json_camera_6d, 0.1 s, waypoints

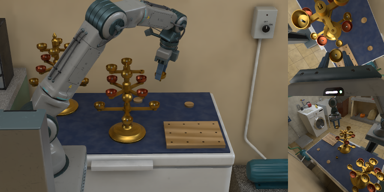R 63 -85 1625, -21 81 54, 37 -45 81, 41. Base. Camera 1019, 1 -87 -49
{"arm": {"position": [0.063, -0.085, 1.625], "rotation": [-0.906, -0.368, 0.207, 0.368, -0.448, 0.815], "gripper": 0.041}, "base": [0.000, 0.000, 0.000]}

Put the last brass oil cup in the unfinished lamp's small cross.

{"arm": {"position": [0.030, -0.125, 1.617], "rotation": [-0.873, -0.406, 0.272, 0.444, -0.427, 0.788], "gripper": 0.001}, "base": [0.000, 0.000, 0.000]}
